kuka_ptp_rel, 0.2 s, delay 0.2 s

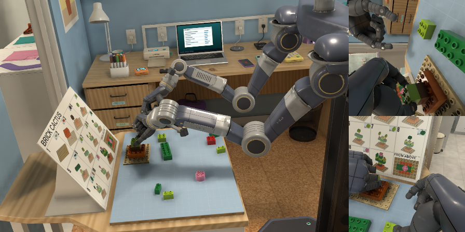R joints 3 37 5 79 30 -78 8, 618 -128 926, 1 57 -82, 100 0 1, 36, tips 15 12 124, 15 82 125, 6 44 74, -10 40 66, -21 39 60. L joints -16 46 7 60 29 -63 -98, 681 -9 903, 67 0 -74, -1 100 0, 15, tips 13 -25 124, 15 -65 125, 7 -45 62, -10 -43 56, -22 -42 51. Torso joints 571. Base. Camera 518 1197 1606, 1 -89 -45, -100 3 -8

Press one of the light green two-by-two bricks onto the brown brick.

R: GRIP(35.8)
L: PTP_REL {A1 -0.10, A2 0.00, A3 -0.04, A4 -0.03, A5 -0.05, A6 0.10, A7 0.09}
L: GRIP(0.2)
